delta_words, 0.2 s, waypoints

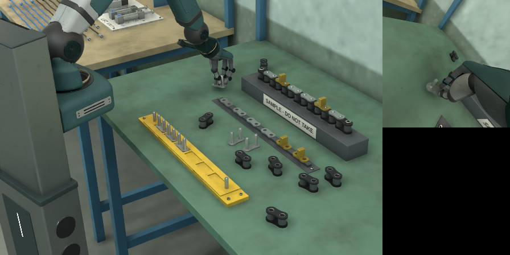R 58 912 1886, 0 100 0, 75 0 66, 2, tips 15 37 125, 22 55 126, 4 54 125. Base. Camera 950, -2 50 87, 100 5 0

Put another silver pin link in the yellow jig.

R up 5 tipaway 0 close 2t500504498i500497499m500499499 B500500500
